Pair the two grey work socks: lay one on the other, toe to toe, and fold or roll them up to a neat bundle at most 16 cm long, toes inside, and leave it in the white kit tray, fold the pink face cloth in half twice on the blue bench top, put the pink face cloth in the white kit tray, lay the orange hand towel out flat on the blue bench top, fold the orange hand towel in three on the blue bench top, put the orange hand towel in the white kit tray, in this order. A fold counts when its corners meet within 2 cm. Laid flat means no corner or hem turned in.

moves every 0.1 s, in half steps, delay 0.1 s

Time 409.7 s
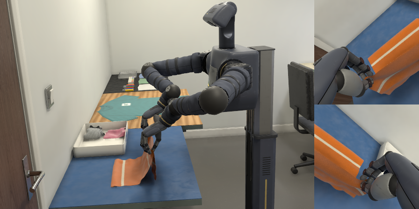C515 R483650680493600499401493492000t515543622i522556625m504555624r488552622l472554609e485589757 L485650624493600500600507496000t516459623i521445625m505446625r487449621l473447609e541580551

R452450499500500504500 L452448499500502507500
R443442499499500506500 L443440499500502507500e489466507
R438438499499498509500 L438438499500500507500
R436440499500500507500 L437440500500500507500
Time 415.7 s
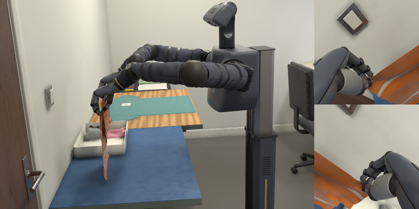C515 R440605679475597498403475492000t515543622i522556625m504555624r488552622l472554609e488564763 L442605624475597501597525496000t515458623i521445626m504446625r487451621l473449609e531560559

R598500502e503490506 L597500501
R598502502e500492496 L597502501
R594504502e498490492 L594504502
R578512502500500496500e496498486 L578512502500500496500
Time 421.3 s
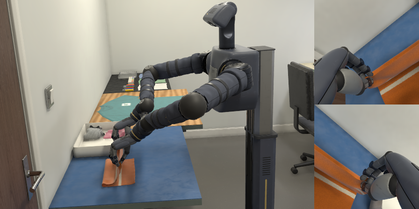C515 R444659679486599499402486489000t515543622i522556625m504555624r488552622l472554609e486592759 L447659624486599500599514499000t516458624i520445626m504447625r487452621l472450609e523584563

R429454498502500476500 L432456497501498475500
R429460498502498476500 L432462497501498475500
R437470498503498479500 L439470497500498479500
R447482499503498483500 L453482498500498484500e466480543
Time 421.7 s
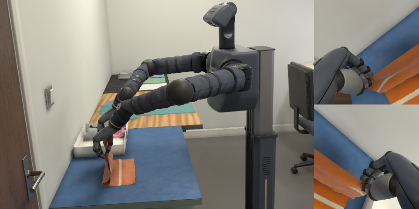C515 R429651678505600501401505488000t515543622i522556625m504555624r488552622l472554609e484585754 L433651623504600500600496500000t516458624i520445626m504447625r487452621l472450609e513576572

R463498499502498489500 L468496500500500488500
R478512501500500496500 L481510501500500493500
R493522500501500498500 L496520500
R502524501 L504522500
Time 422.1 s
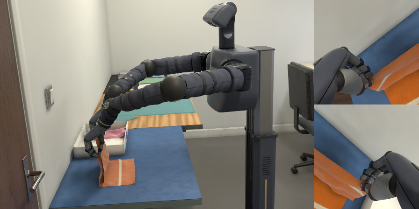C515 R424652678510599502401511487000t515543622i522556625m504555624r488552622l472554609e483586749 L428652623511599500599489500000t516458624i520445626m504447625r487452621l472450609e509576578

L505516499
R503506502
hold
hold
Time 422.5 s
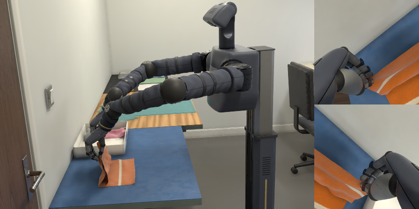C515 R425654678510599502401510487000t515543622i522556625m504555624r488552622l472554609e484587750 L429654623510599500599490500000t516458624i520445626m504447625r487452621l472450609e510577577

hold
hold
R496488500499498506500 L498488499499498506500
R488478500496498514500 L494478499499498513500
R486484501496498519500 L493484500501498519500
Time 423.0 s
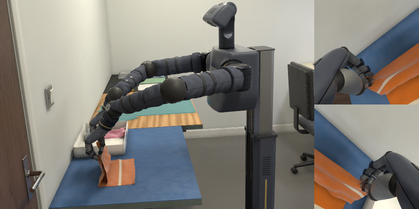C515 R423652678505600501401505486000t515543622i522556625m504555624r488552622l472554609e484586751 L428652623505600500600495501000t516458624i520445626m504447625r487452621l472450609e510576576

R487500499497500517500e501500505 L493498500502498517500
R493516500498500511500e500504500 L498514499499498509500
R498522499 L501522498500498504500
R502518501 L502516501
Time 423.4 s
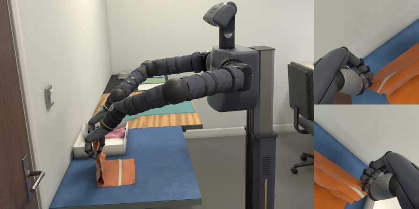C515 R421654678497600499401497486000t515543622i522556625m504555624r488552622l472554609e484587752 L427654623497600500600503503000t516458624i520445626m504447625r487452621l472450609e511578575

L502504501500500500500
hold
hold
hold
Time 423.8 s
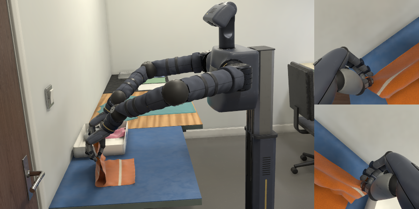C515 R421655678497600499401496486000t515543622i522556625m504555624r488552622l472554609e484588752 L427655623497600500600503503000t516458624i520445626m504447625r487452621l472450609e511578575

hold
hold
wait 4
R504500500 L503502499
R521504500500500504500 L519506499500500504500
